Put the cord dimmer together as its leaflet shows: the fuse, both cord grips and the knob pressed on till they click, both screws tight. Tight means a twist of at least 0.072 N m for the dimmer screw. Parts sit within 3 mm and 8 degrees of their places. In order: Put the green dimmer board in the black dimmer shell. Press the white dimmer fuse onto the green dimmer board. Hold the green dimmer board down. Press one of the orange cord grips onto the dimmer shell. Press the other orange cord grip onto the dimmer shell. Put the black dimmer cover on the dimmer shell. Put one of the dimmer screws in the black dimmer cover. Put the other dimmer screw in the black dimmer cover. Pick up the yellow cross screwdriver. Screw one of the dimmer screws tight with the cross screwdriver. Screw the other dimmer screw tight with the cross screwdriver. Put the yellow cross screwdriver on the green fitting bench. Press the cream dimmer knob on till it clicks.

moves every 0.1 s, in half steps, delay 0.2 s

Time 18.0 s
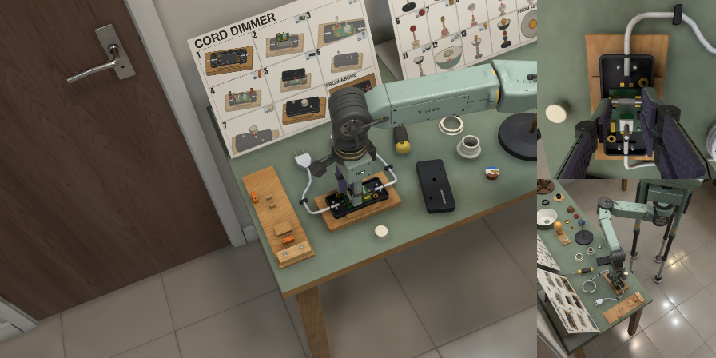C554 R510728401500600500464500593034e600664400

R500486500503500505500
R498460501512500511500
R483448504519500516500
R456452511523500518500
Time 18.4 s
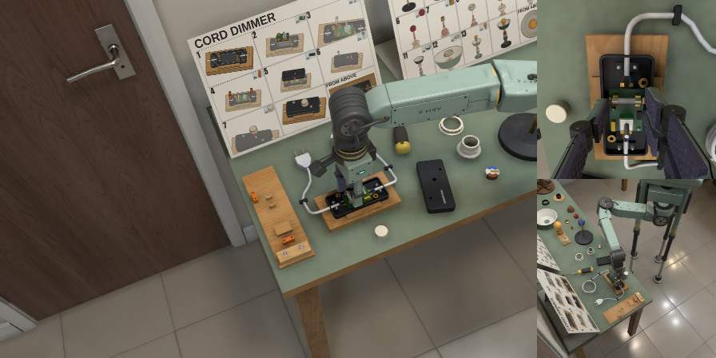C554 R510726402498600502465497593038e603662399

R427474514521500520497e472496505
R408498518520500522500
R398512518513500518500
R393518518500500507500
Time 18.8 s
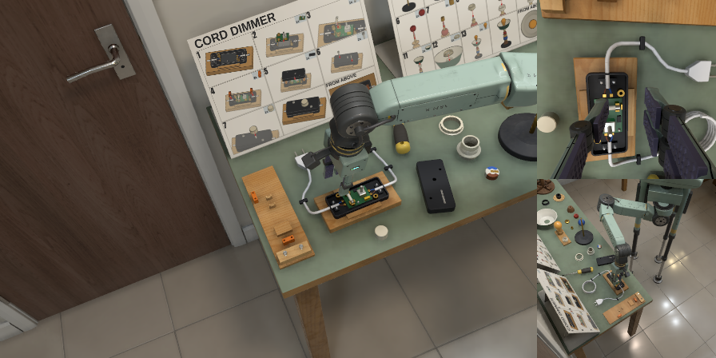C554 R498718404484597517466478592036e597661399

R396520519488500494500
R396520519483500485500
R398518515482500481500
R410516514481500479500
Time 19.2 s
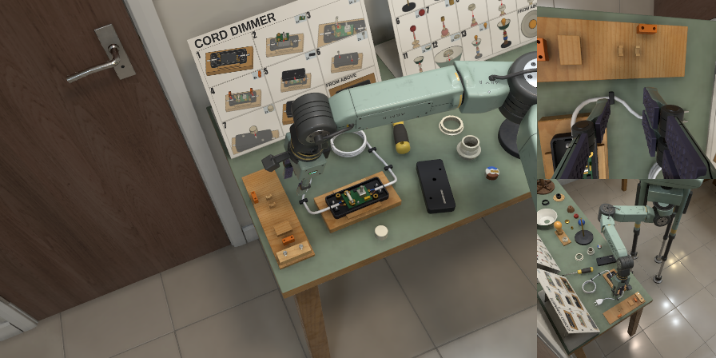C554 R473722408484598513466482592035e573664400

R429516510484500480500
R456520506490500485500
R477518502494500492500
R491510501
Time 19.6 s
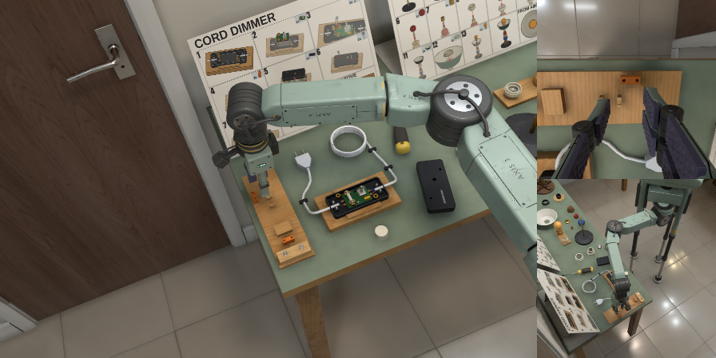C554 R458725410499600501465498594035e548668394

R498502501500500500500
hold
hold
hold
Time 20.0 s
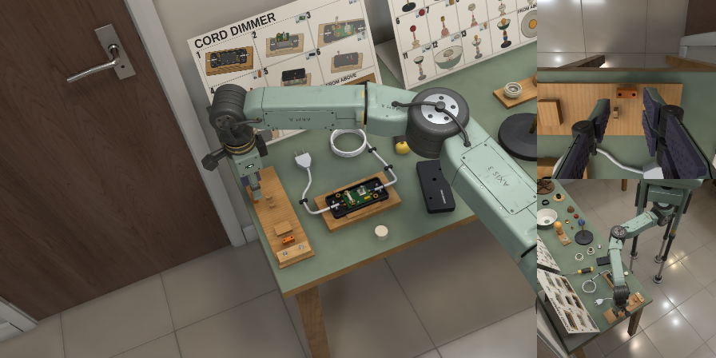C554 R456727410500600500465500594035e545669393

hold
R501500502
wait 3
R500516500
R499530498
R499530498
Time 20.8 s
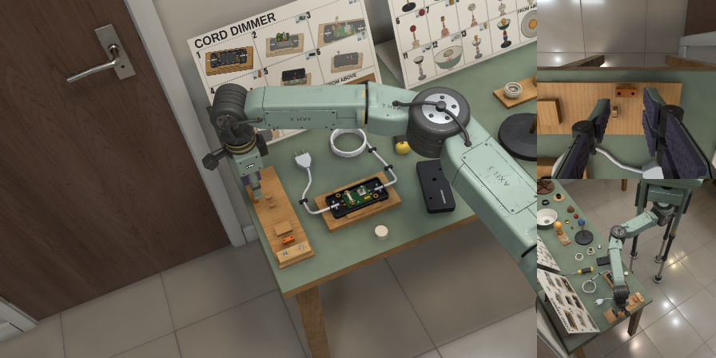C554 R457728410500600500465500594035e545670393

R500522500
R500516500
hold
R500502500
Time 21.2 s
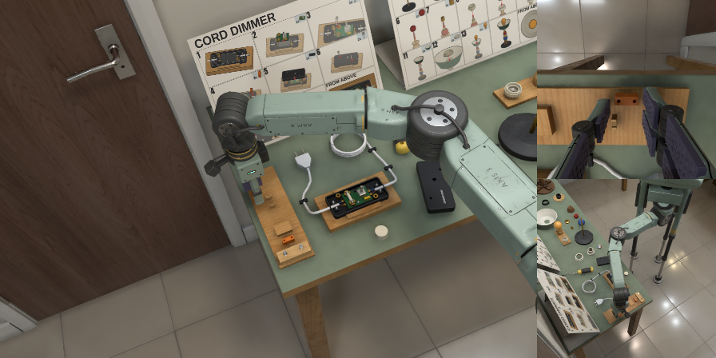C554 R456733410500600500465500594035e545672393

R500500500500500500480
hold
hold
hold
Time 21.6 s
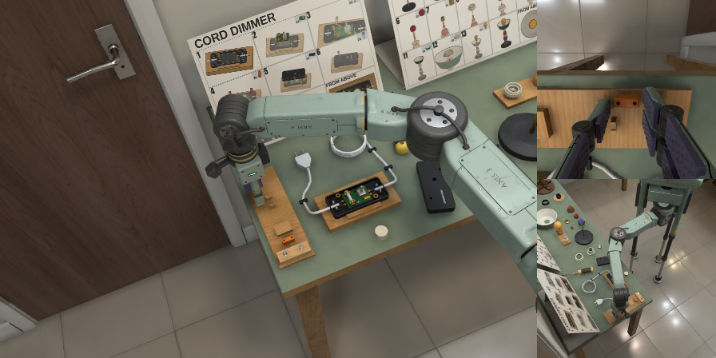C554 R456733410500600500465500594030e545672393

hold
hold
hold
hold
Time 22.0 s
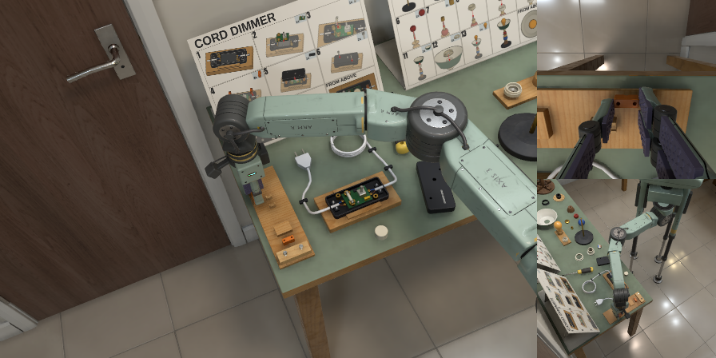C554 R456733410500600500465500594025e545672393

hold
hold
R503476501
R510452500
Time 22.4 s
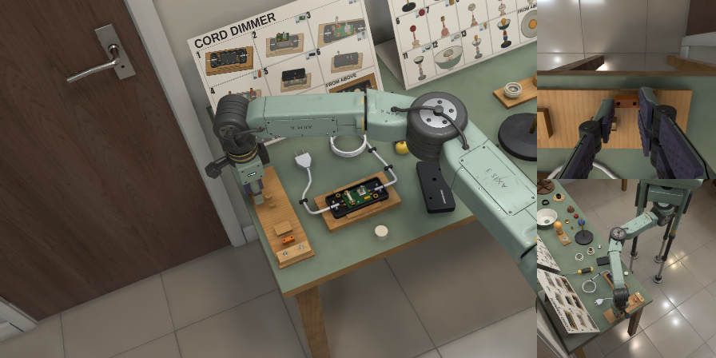C554 R456733410500600500465500594025e545672393

R535446498
R563456495
R585468497
R597476496
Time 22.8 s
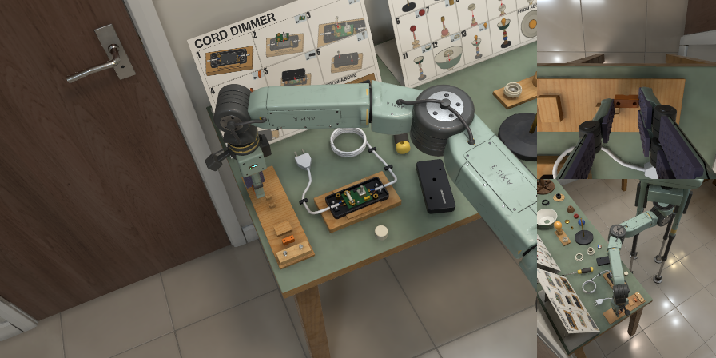C554 R464724410500600501465499594025e553666396

R600480494
R601482495
R601482495
R601482495
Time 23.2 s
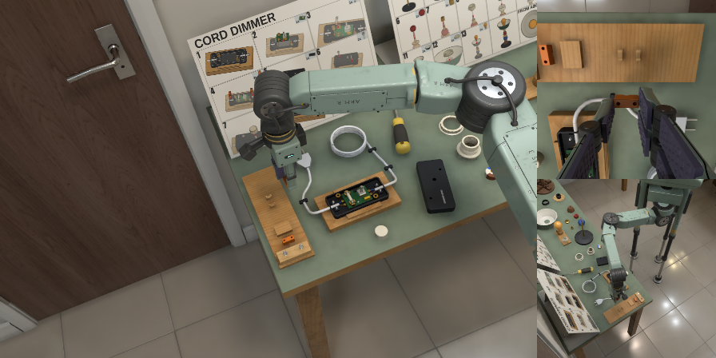C554 R482719409499600501465499594025e575662400

R599482495e594496495
R600482494
R600482494
R596484494
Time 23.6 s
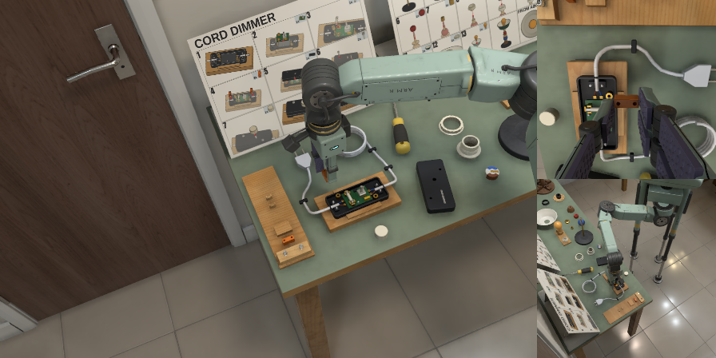C554 R504715408499600501465499594025e597661400

R583500496
R564518497
R535542498
R514556500
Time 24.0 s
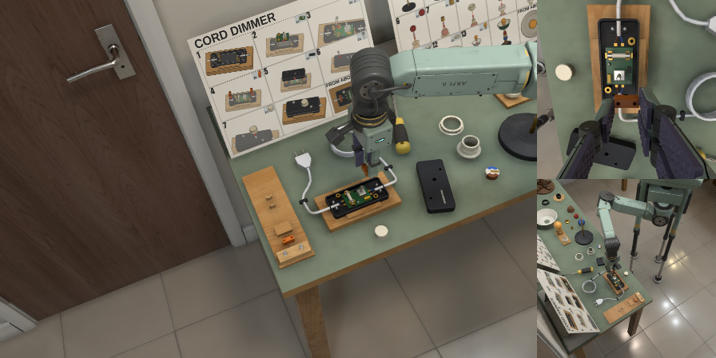C554 R523714408499600500465499594025e614661396

R503552501
R500538500
R500520500
hold
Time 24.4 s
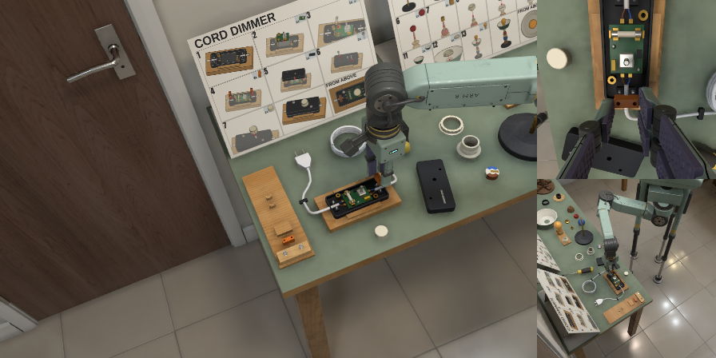C554 R526724408500600500465500594025e615666396

hold
hold
R499502498500498500500
R499506498
R500508500
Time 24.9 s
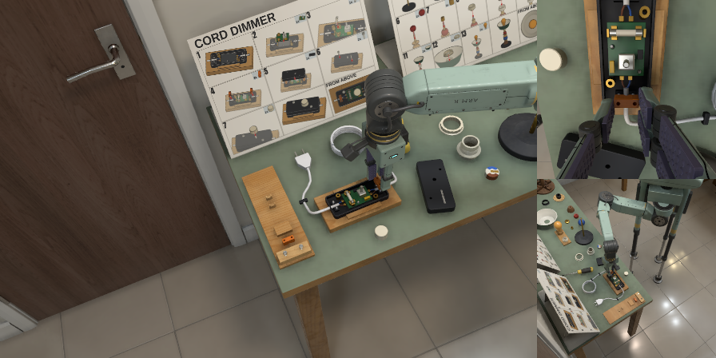C554 R526726408500600500465500594025e616666396

R500508500
R500508500
R500508500
R500510500
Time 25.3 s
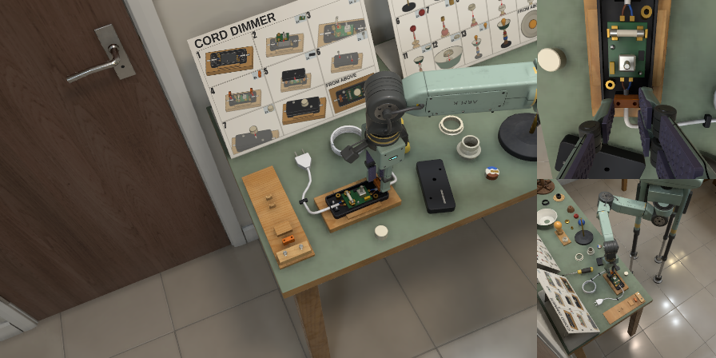C554 R526728408500600500464500593025e615667396

R500512500
R500510500
R500514500
R499516498
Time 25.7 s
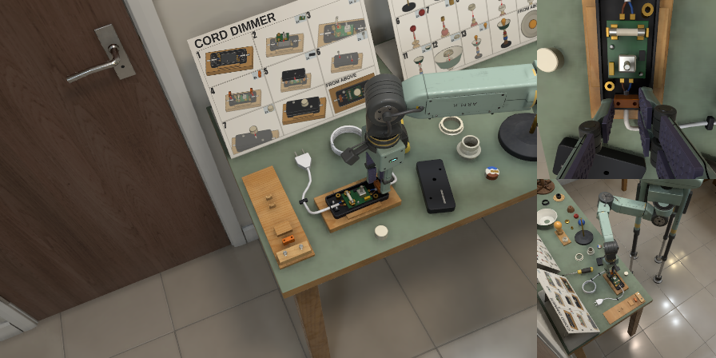C554 R526729408500600500464500593025e616668396

R499518498
hold
hold
R500512500
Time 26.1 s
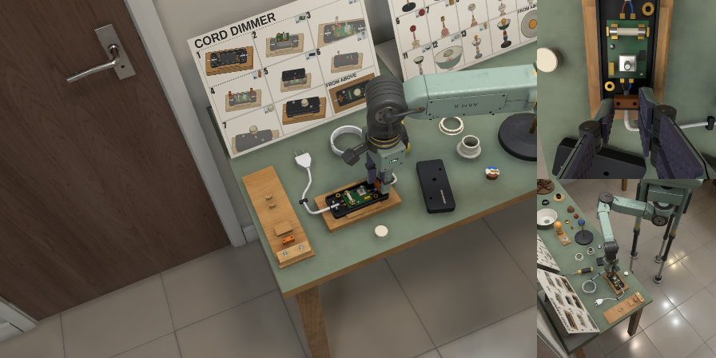C554 R526729408500600500464500593025e616668396

R499506498
R499500498
R499496498
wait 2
R500500500
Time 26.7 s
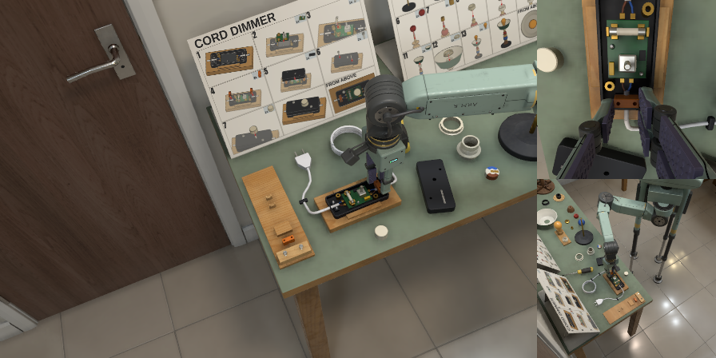C554 R526729408500600500464500593025e616668396

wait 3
R500500500500500500510
R500500500500500500508
hold
hold
R500490500
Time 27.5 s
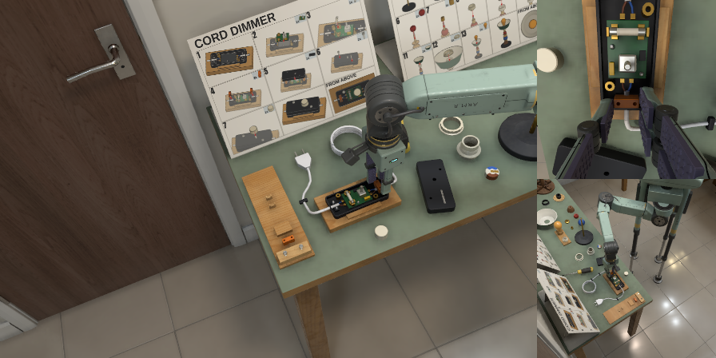C554 R526729407500600500464500593033e616668396

R500462500
R492442496504506502503
R472438488511522509500
R448452478516542516500
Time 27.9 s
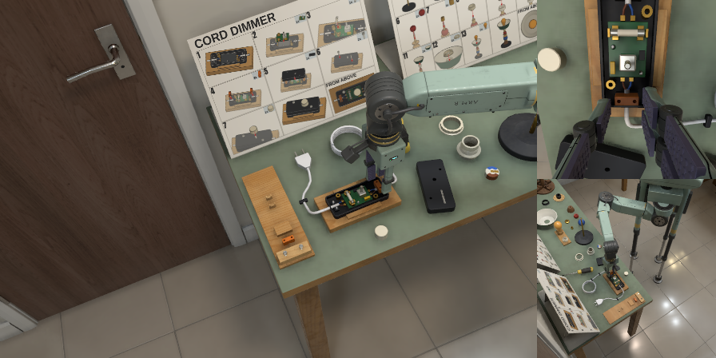C554 R525722407499600501466499594033e616664396

R424478468516564523500
R405500459512576528500
R402506456507580534500
R400504455500580534500
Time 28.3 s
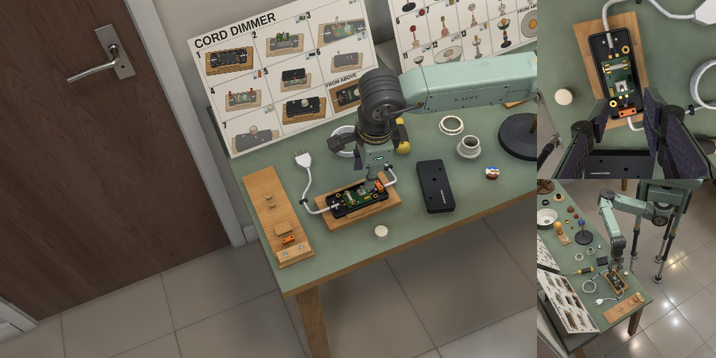C554 R510716400487598515509486599036e608657396

R402504454484580523500
R402506454472580512500
R404508452468580500500e376506508
R413512456470576492500e374510500
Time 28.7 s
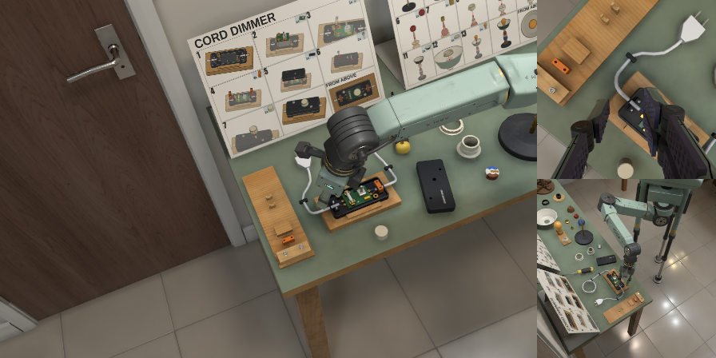C554 R492717391480596518559497581036e589655399

R430524463475560486500
R454536476481542484500
R479542488488520486500
R495534496493506490500
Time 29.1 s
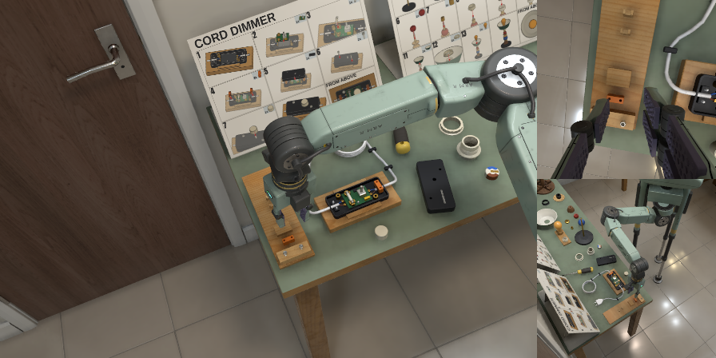C554 R475721382494600505591504542036e566658398

R500516500
R500504500
hold
hold
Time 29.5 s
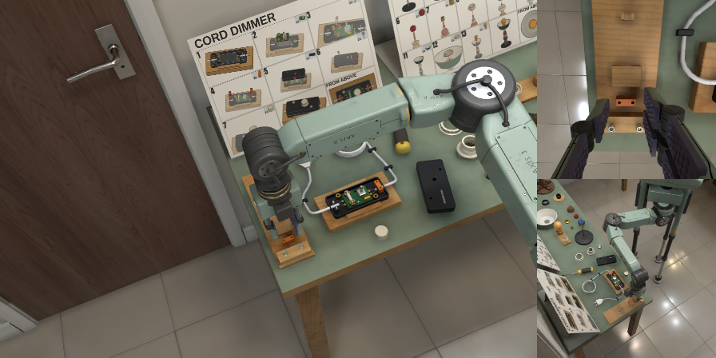C554 R473726381501600500593499537036e562661397

R500514500
R500528500498500501500
R500530500
R498524501
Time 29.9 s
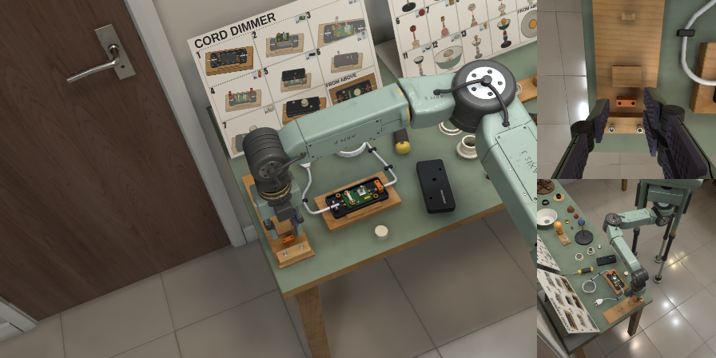C554 R473729382500600500593500537036e562662398

R500516500
hold
hold
R500500500501500502479
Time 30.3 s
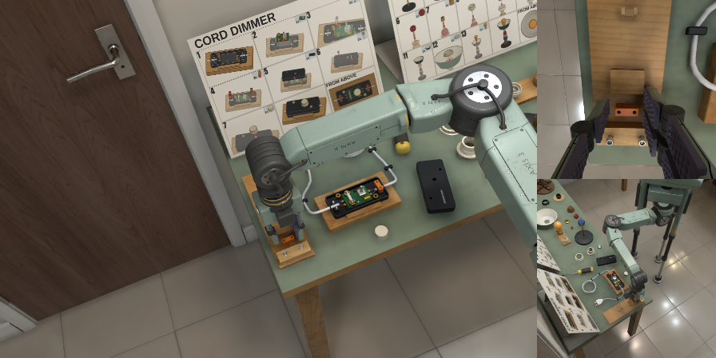C554 R473733382500600500593500537036e562664398

hold
R498500501500500500500
hold
R500500500
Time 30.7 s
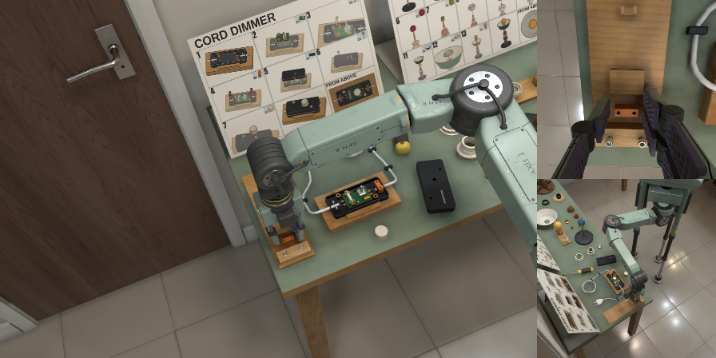C554 R473733382499600500593501537026e562664398

hold
hold
hold
hold
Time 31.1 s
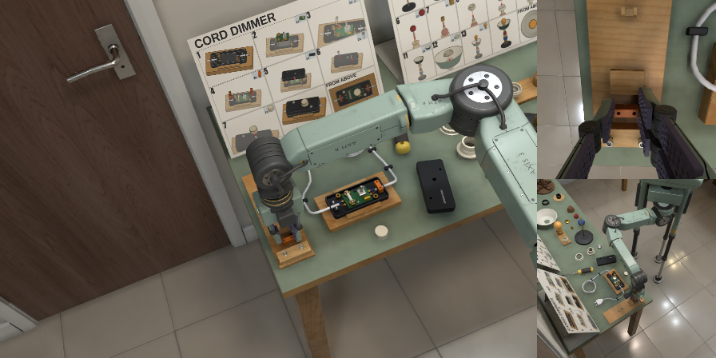C554 R473733382499600500593501537025e562664398

hold
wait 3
R499500498
hold
hold
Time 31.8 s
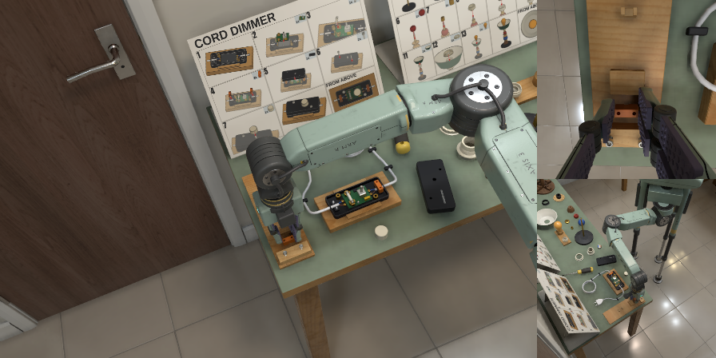C554 R473733382499600500593501537025e562664398

hold
R501478502
R504456502500494500500
R516452509500474500500
R529462517500452500500
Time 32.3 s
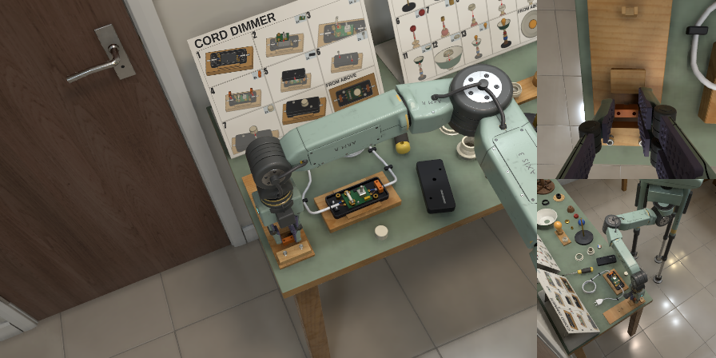C554 R473730382499600500593501537025e563662398

R538476523500436500500
R542488525500426500500
R542496525500424500500
R543496526502424499500
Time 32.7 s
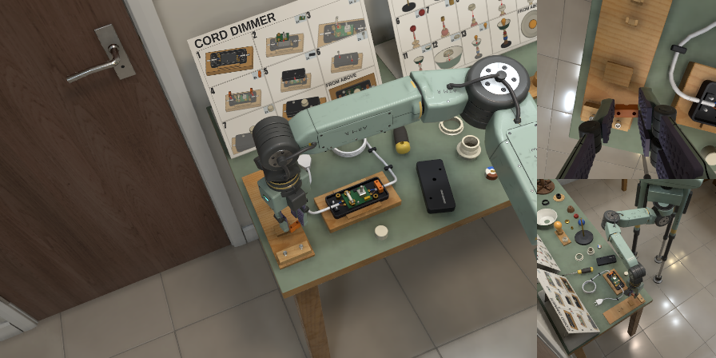C554 R480723385499600500572501569025e571661399

R543496524501426497500
R542496525499426498500
R543496526500424500500
R542496525500428500500
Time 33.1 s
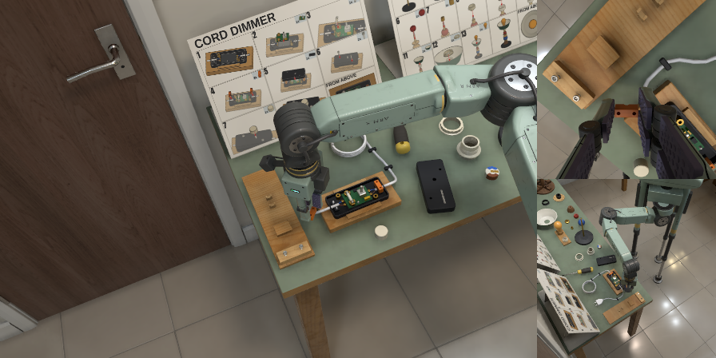C554 R489722391500600500524500597025e580663401

R535502519500436500500
R529510517500448500500
R518518512502468499500
R508522504
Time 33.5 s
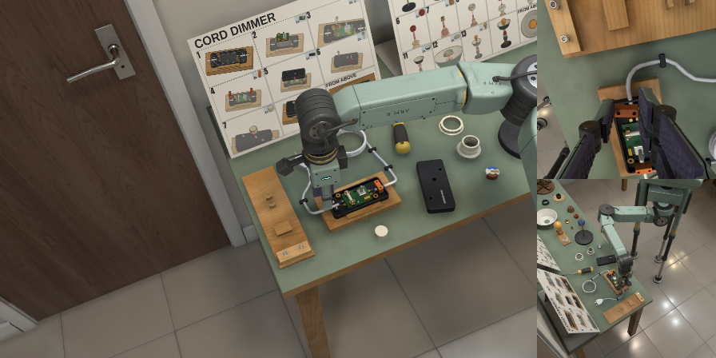C554 R498722396499600500470500595025e588666401

R500518500499498498500
R500506500500498500500
R500500500
hold
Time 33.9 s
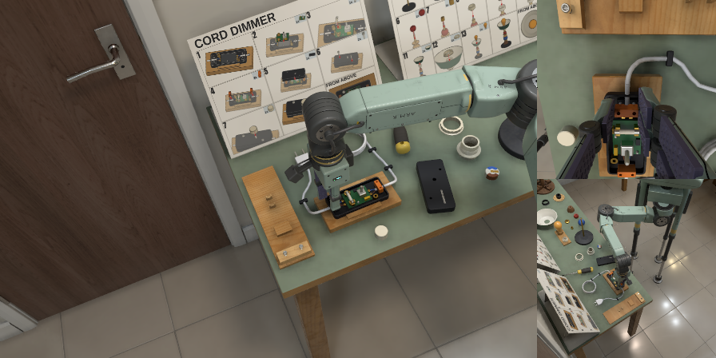C554 R498725397500600500464500593025e589668402

hold
R500502500499502498500e498508501
R498504501
R498508501
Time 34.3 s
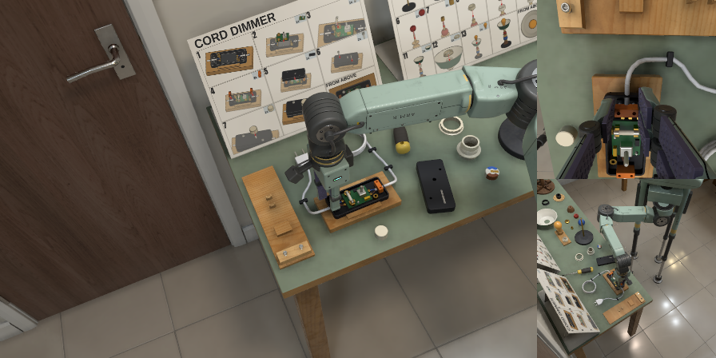C554 R499725397500600500464500593025e589669402

R500510500
R500508500
R500508500
R500510500
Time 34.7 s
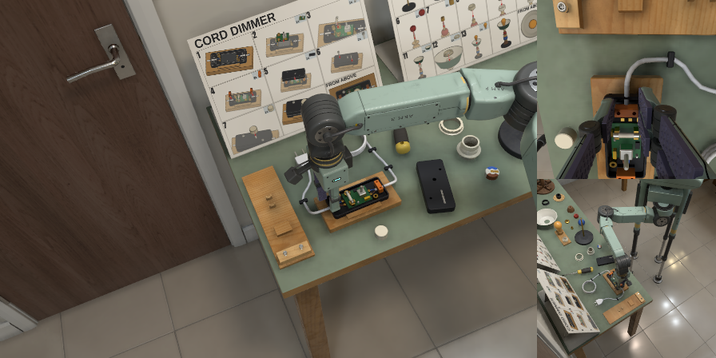C554 R498727397500600500465500594025e588670402

R500510500
R500512500
R500516500
R500518500
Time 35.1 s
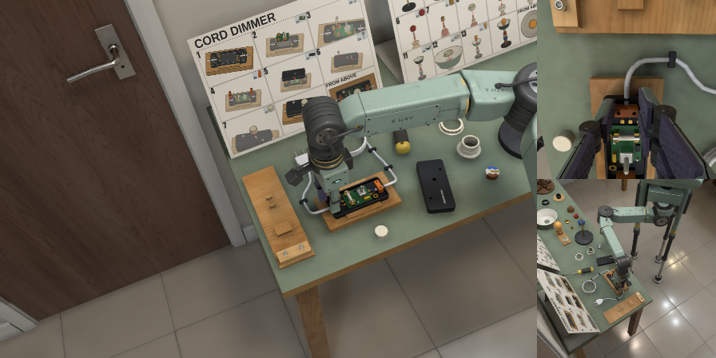C554 R498728397500600500465500594025e589670402

R500518500
R498518501
hold
R500512500
R500506500
R500502500
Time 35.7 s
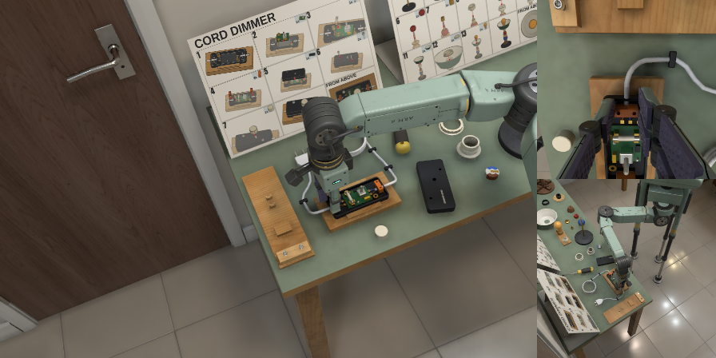C554 R498728397501600500465500594025e588670402

R500498500
R500496500
hold
hold
R500500500
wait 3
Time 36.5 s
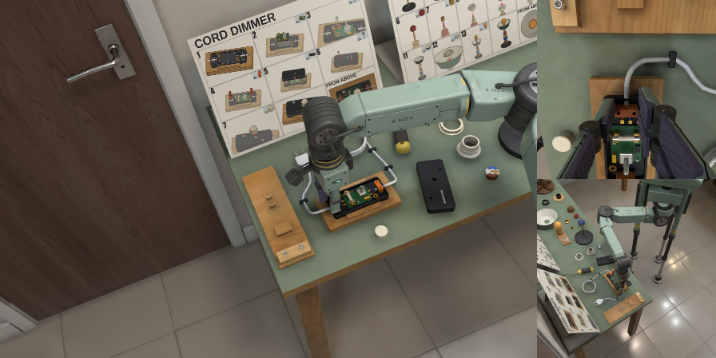C554 R498728397500600500465500594025e589670402

R500500500500500500510
R500500500500500500508
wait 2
R500490500
R500466500
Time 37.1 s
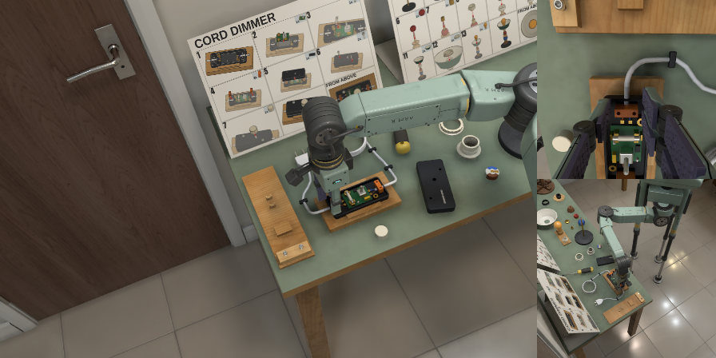C554 R498728397500600500465500594033e589670402

R507446503502496503540
R523442506510486510540
R545454512515472514540
R573474520519454513538
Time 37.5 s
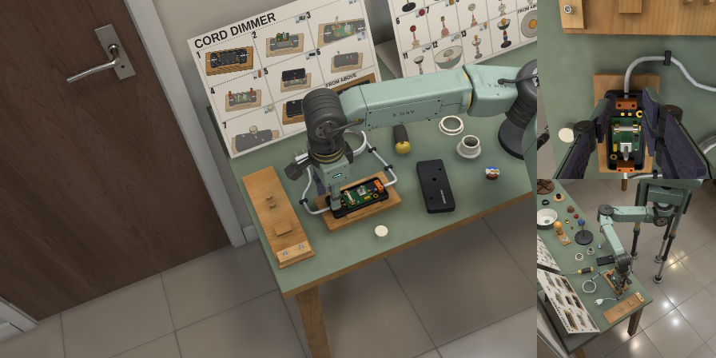C554 R501719398497600503460496592040e593666401

R589494523525444507500
R596502526531442503500
R598502525534442496500
R598502525528442488500
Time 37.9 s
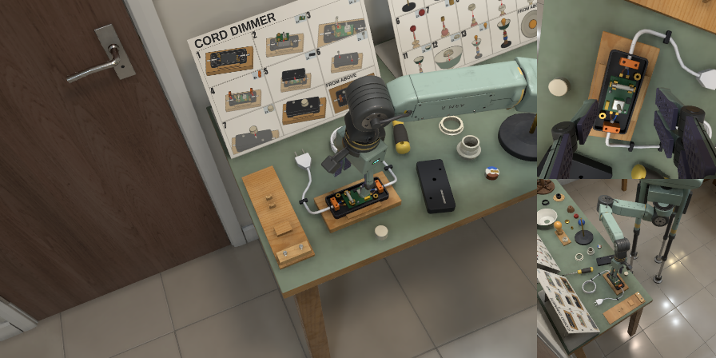C554 R516715402487598515434480572070e617667396

R596502523513442481500
R599502524492440474500
R594504520475442474500
R590508518460444477500e524524486
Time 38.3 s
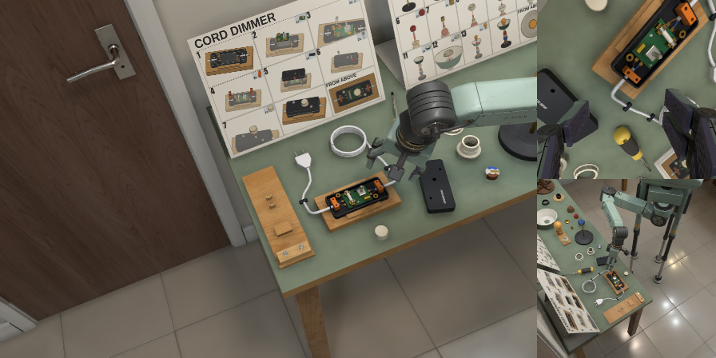C554 R537716408486596525408478533078e637669385

R572520513451454483500e501518502
R546538507448470488500e485504513
R520548501453486491500e475500520
R506544498464494493500e472490519
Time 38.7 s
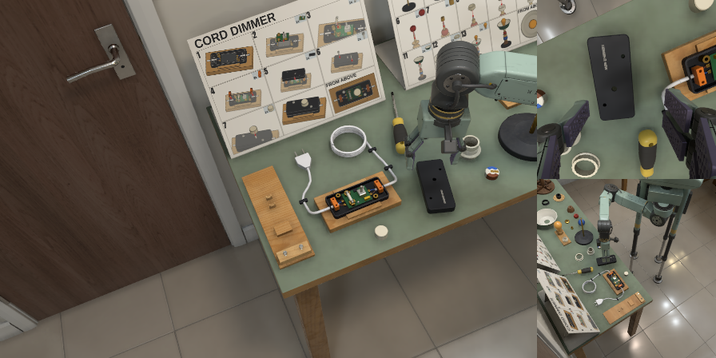C554 R555719412497600492400497499078e639672384

R502532499478498496500e478484513
hold
R500504500
hold
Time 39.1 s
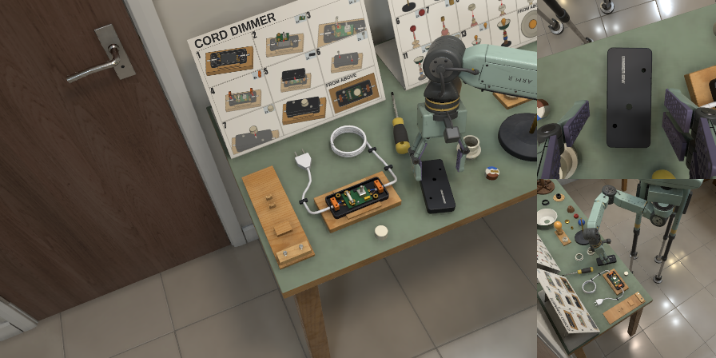C554 R556727411502595469400500495078e635671387

hold
R495510493
R492522489500502500500
R494528492
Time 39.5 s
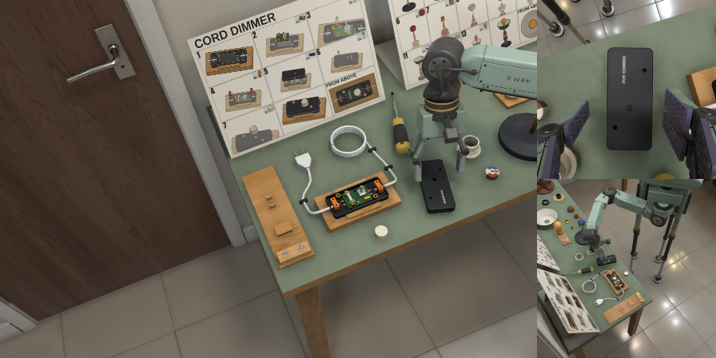C554 R556728411502595469400500495078e635671387

R499528496
R501522497
R500516500
R498510501
